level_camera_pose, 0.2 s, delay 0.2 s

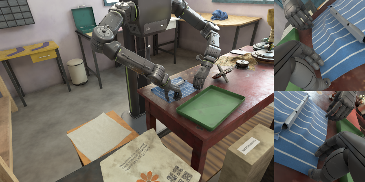R 146 527 772, 0 100 0, 91 0 40, 26, tips 13 20 104, 17 59 105, 3 59 105, -10 59 102, -23 61 92. L 317 527 886, 0 100 0, 72 0 69, 27, tips 12 -20 104, 18 -59 105, 3 -59 106, -11 -59 102, -23 -61 92. Base. Camera 1305, -4 52 85, 100 7 0
R536632443500600500591500540026t500500500i500500500m500500500r500500500l500500500 L579632471500600500572500569027t500500500i500500500m500500500r500500500l500500500 B500500500

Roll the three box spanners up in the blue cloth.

R536633443500600500591500540026i501500500m500501500 L579634472i500501500l500499500
